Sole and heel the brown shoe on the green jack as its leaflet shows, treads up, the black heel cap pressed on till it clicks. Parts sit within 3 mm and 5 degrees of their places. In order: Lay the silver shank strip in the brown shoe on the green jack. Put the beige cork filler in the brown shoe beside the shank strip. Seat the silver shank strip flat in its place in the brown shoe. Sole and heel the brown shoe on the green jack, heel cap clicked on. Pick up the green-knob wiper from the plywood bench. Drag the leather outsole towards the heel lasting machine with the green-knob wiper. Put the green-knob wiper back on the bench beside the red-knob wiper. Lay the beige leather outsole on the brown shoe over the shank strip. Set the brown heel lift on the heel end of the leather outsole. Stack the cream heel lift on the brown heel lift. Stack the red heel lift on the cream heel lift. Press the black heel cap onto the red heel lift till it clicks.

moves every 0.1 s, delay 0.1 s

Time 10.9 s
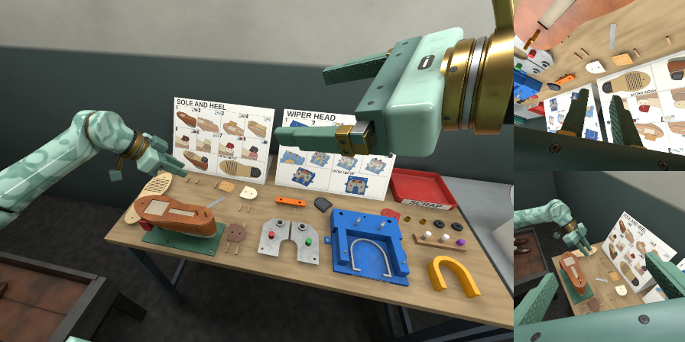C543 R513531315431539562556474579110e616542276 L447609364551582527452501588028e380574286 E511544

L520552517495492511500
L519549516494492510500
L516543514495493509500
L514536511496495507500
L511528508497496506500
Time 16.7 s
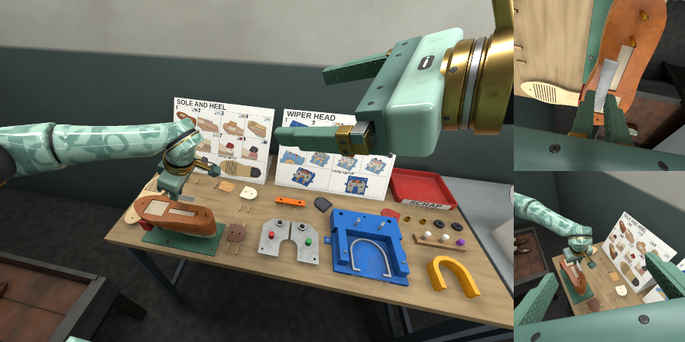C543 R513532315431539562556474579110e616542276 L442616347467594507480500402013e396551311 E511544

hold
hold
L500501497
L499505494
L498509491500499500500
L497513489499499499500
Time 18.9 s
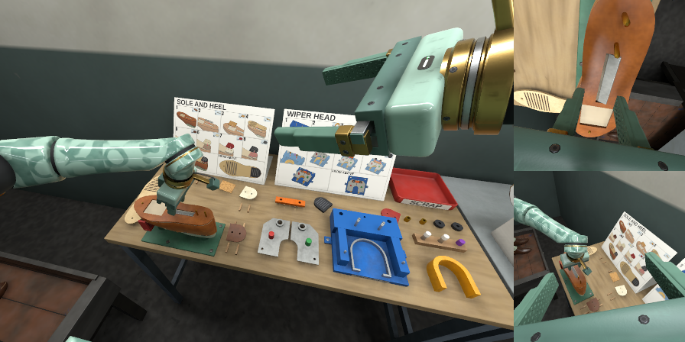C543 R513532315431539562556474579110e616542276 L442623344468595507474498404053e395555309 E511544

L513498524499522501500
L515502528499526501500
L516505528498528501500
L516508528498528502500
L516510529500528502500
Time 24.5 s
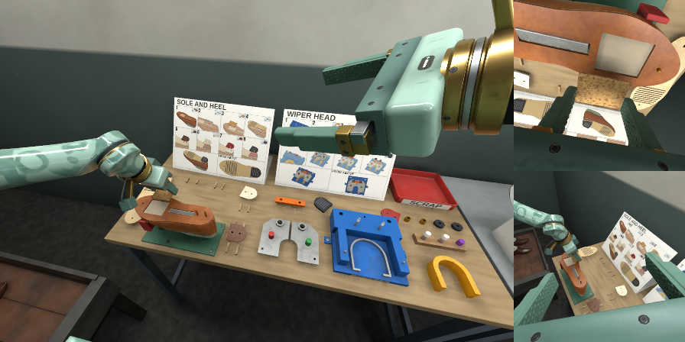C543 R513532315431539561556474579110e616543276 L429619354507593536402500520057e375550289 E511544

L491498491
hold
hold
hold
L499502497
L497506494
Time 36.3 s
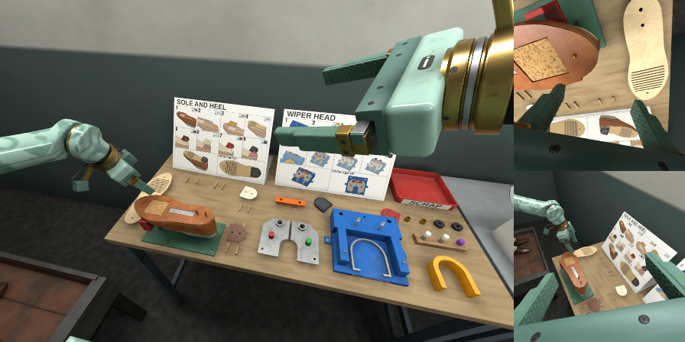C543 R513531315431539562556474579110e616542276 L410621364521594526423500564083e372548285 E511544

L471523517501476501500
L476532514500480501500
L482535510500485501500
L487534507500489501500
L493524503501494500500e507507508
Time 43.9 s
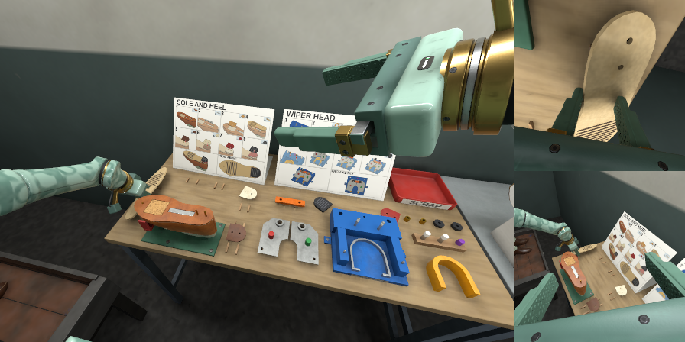C543 R513532315431539562556474579110e615543277 L394656378505594534402498519038e385564299 E511544

L503471497499499498500
L505457496499498498500
L506451493499496498500
L510448493499493498500
L513453489499488499500
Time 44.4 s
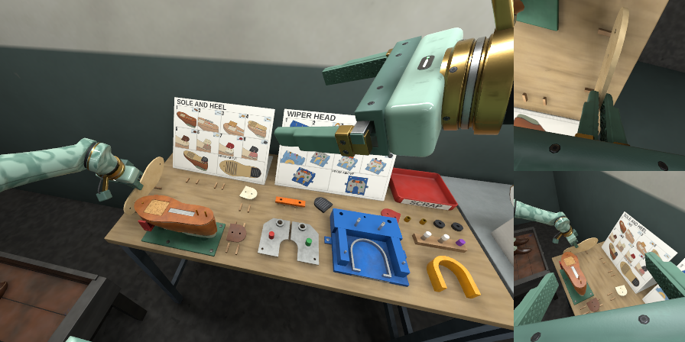C543 R513532315431539561556474579110e616542276 L395637376505594533401499516005e378554293 E511544

L519461484500483499500
L525473478500478499500
L530484473500474499500
L533490470499471499500
L536493469499469498500e507494511
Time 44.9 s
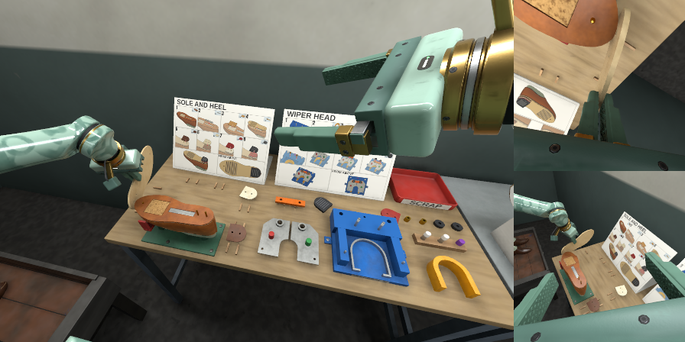C543 R513532315431539561556474579110e616542276 L406619366493594533402499482007e374548288 E511544

L539494468499468498500e510496515
L540494467500467498500e512499517
L533496469500470498500
L518498481499481498500
L505500494499494499500
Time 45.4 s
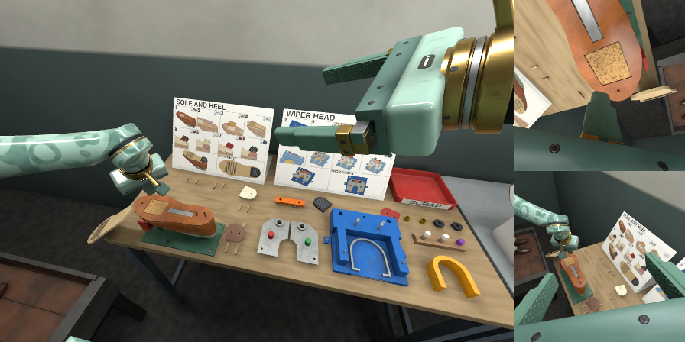C543 R513531315431539562556474579110e615542276 L424616349477594524428500431000e379546295 E511544

hold
hold
hold
hold
hold
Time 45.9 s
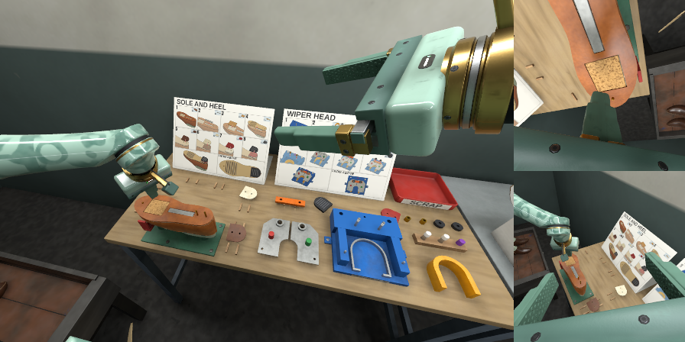C543 R513531315431539562556474579110e616542276 L426616348477595522431500427000e380546296 E511544

hold
hold
hold
hold
hold
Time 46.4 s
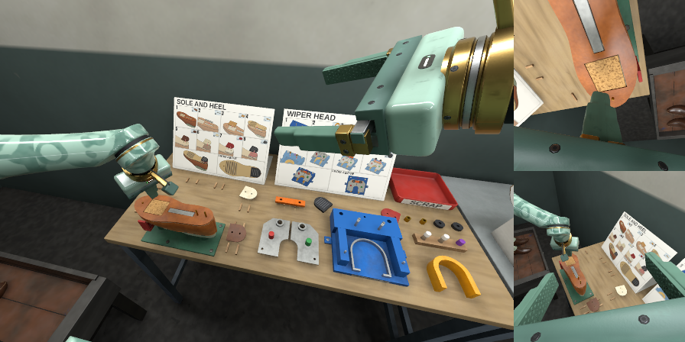C543 R513531315431539562556474579110e616542276 L426616348477595522431500427000e380546296 E511544

hold
E504503
E523514
E555534
E588554
E610568
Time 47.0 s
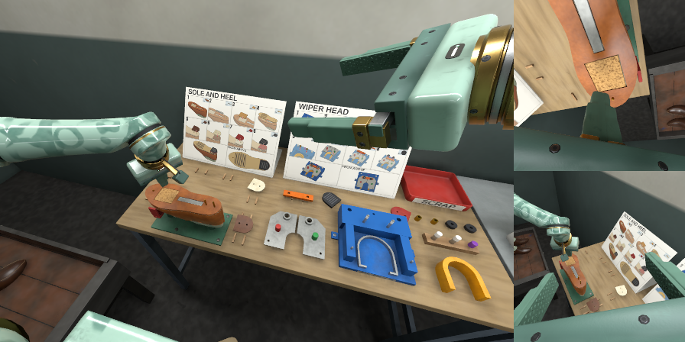C547 R520530314437539567563474573110e619541266 L436615354479595524425500434000e386545307 E516547

E615571
E602563
E574546
hold
hold
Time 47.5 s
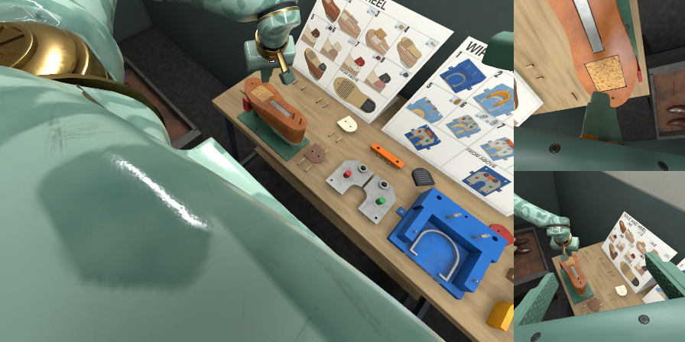C566 R559526294482539591592474529110e617537201 L509610373495595532401500483000e441541360 E548567

hold
hold
hold
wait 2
L494499499500499500510
L486499498500498500516
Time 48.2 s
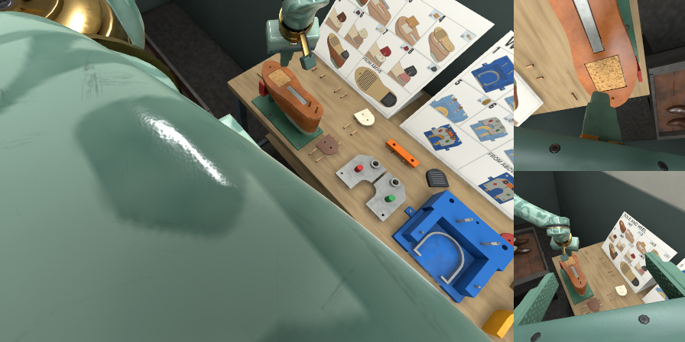C569 R562525291488539591594474523110e615536195 L517610373497595532401500489000e449540364 E552569

L474499497499497499500
L464500495498495499514
L459500494498494500500
L456500494498494500514
L455500494498494500500
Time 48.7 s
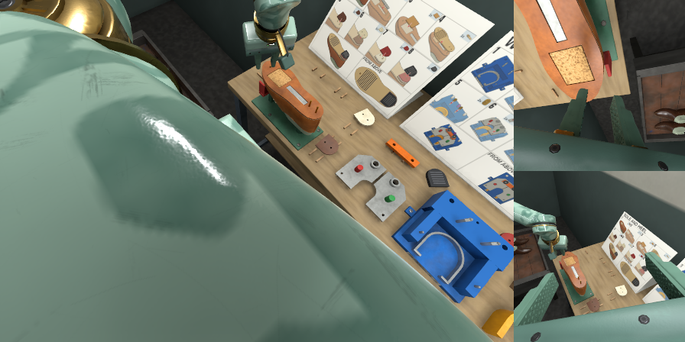C569 R562525291488539591594474523110e615536195 L502609371496595530402501482030e434540360 E552569

L455499494498494500512
L458499494498494500500
L462500495498494500504
L472500497498496500500
L482500498499498501500
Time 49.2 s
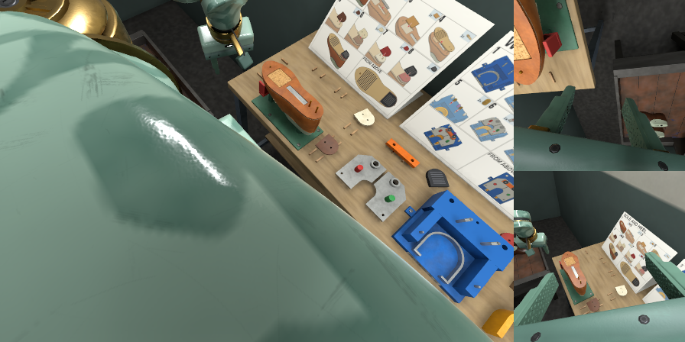C569 R562525291488539591594474523110e615536195 L478609368493596526404501471060e412539347 E552569

L491500499
L498500499500499500500
hold
hold
hold
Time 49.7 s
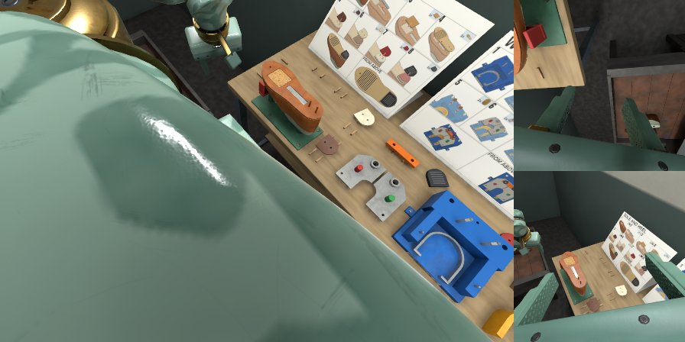C569 R562525291488539591594474523110e615536195 L474609367493597525405501469060e408539344 E552569

E508491
E530467
E560434
E588405
E602390
E598393
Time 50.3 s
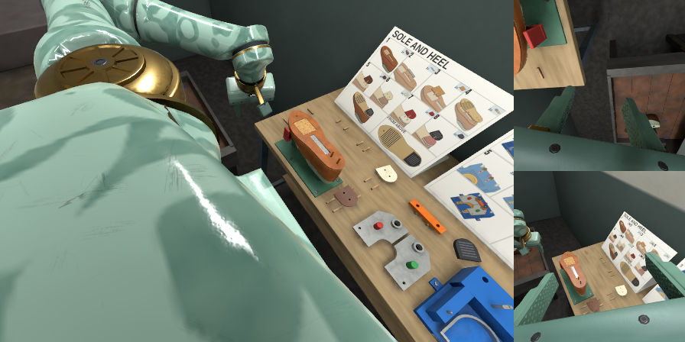C556 R571528274507539592597474503110e603539169 L501612367498597526401501489060e432542357 E564556

E577416
hold
hold
hold
hold
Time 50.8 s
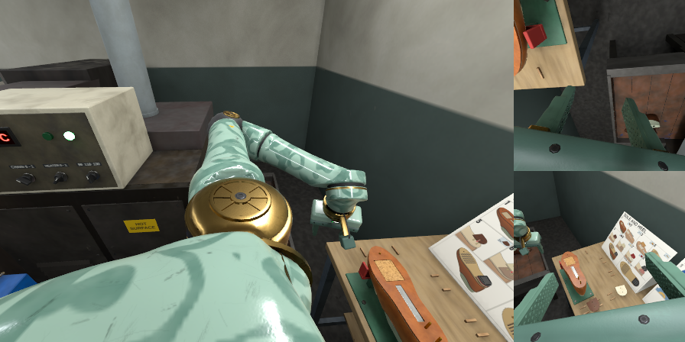C532 R580535241541539583591474467110e571546132 L549619354508597525404501527060e482548371 E585532

hold
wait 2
E497500
E483503
E457508
E426515
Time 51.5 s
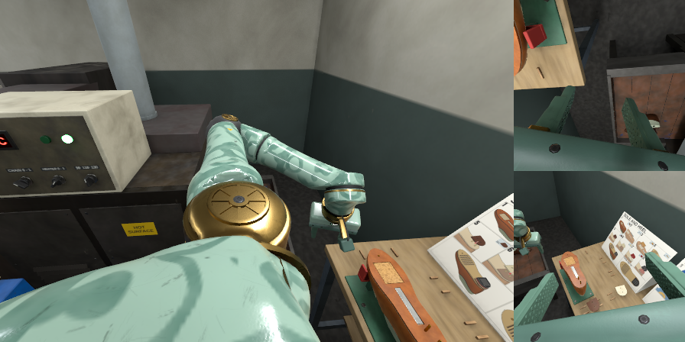C532 R580535244538539584592474470110e574546134 L546619355507597525403501524060e477548370 E584532

E395521
E371526
E353529
E345531
E345531
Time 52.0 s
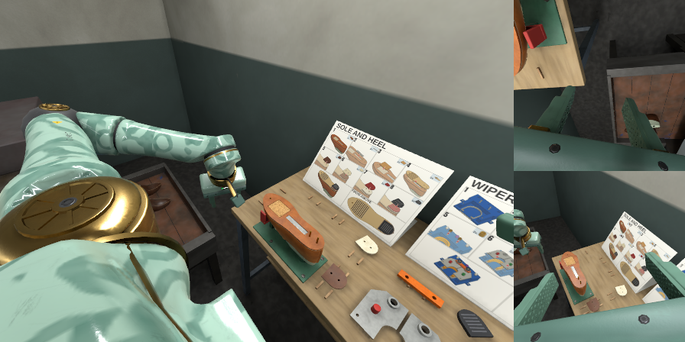C539 R558533290481539590592474531110e618544199 L464617360491597524408501462060e400546331 E547539

E354529
E372526
E396521
E427515
hold
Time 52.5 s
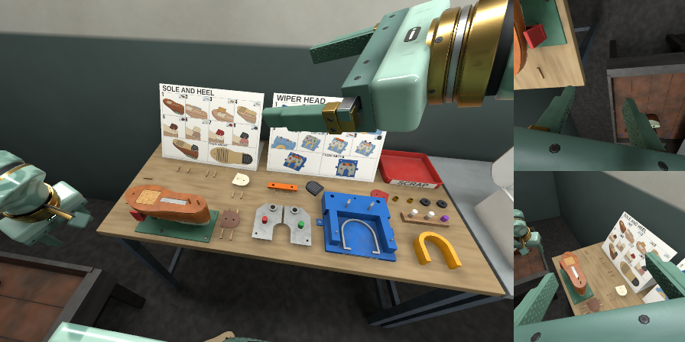C547 R505530316426539555548474584110e611541288 L389614306477597512456501410060e360544242 E506548

hold
hold
hold
hold
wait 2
L503499503500502500500
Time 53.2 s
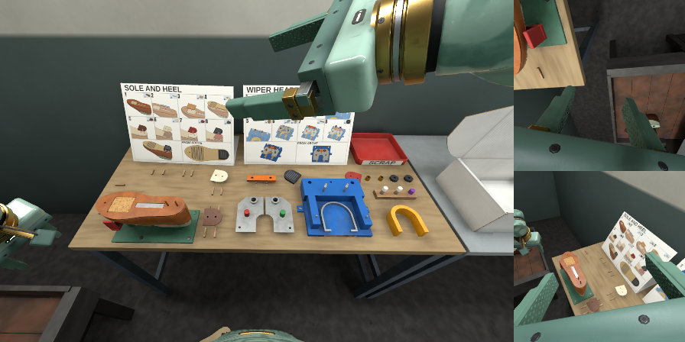C549 R497530317421539547540474588110e606541298 L383614295476597510465501406060e360543229 E500549

L507499508500505500500
L513499514500510500500
L520499520500514500500
L528499526500519501500
L535499531500523501476
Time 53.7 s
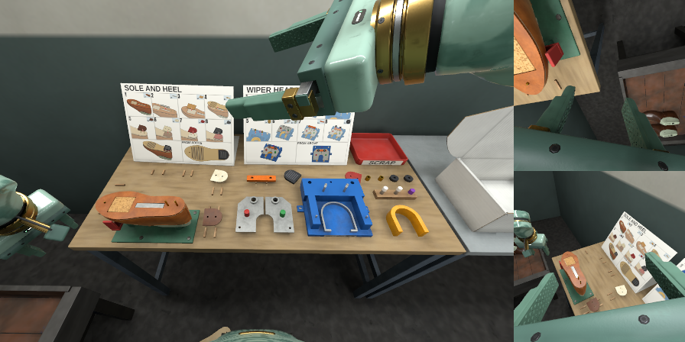C548 R497530317421539547540474588110e606541298 L390614303478597514449500414060e360544236 E500549

L540498535501527500500
L545498537501530500500e510500547
L547498535501530500500e514497548
L549498532501530500500
L551498530501531500500
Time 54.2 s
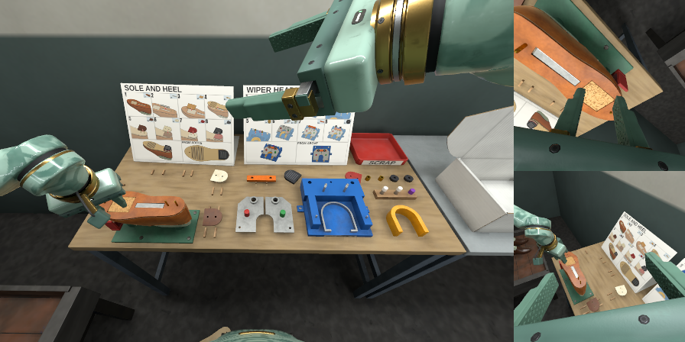C549 R497530317421539548540474588110e606541298 L414613322487596524412500452036e365544262 E500549

L551499527501531500500
L551501524501531500500
L552503521501531499500
L553506518501531499500
L554509516501531500500e530503532
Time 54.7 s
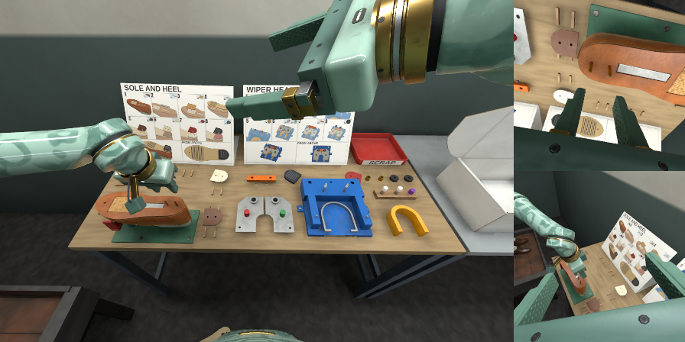C549 R497530317421539548540474588110e606541298 L443614336503596528401500510036e377545284 E500549

L555512513501531500500e533504531
L555515510501530499500e533507527
L555519506501530499500
L556520504501531499500
L557520501501531499500
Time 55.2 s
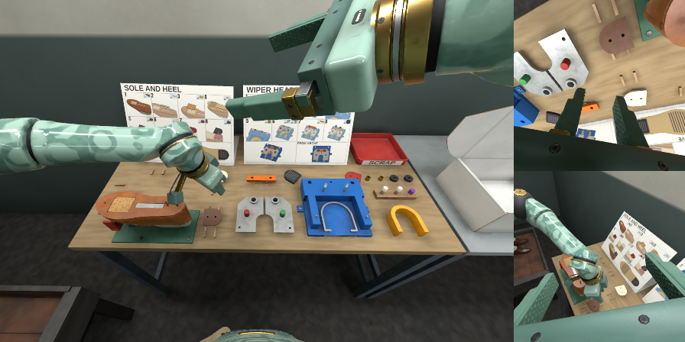C549 R497530317421539548540474588110e606541298 L474623341518596522423500564036e397549301 E500549

L557520499501530499500
L557519496500530499500
L556519494500529499500
L551518493501527499500
L546515492501524499500
